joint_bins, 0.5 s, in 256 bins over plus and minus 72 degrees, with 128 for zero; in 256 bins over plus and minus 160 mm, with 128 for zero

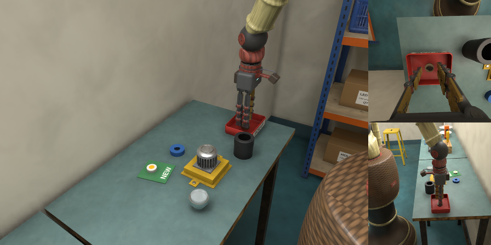R joints 10 23 38 88 0 31 -35, 580 -92 45, 0 0 -100, -43 90 0, 44. Torso joints 247. Camera -47 497 567, 74 -41 -54, -50 -86 -4

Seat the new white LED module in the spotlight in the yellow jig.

114 121 127 133 128 131 130 86 128
